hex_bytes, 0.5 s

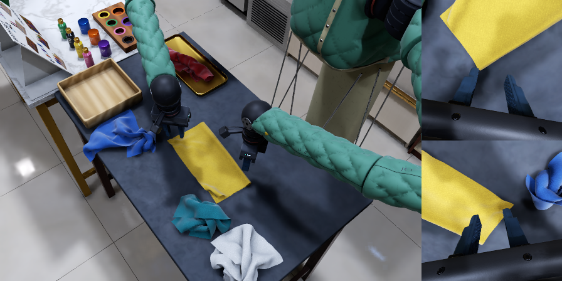R -113 1007 755, 5 100 4, -98 4 20, 35. L 115 1011 650, -6 100 -3, 28 5 96, 41. Base. Camera 1104, 0 81 58, 100 0 0

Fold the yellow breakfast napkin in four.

9116AB8638417AFC52AF999B97387182F83E3D7A85800800800
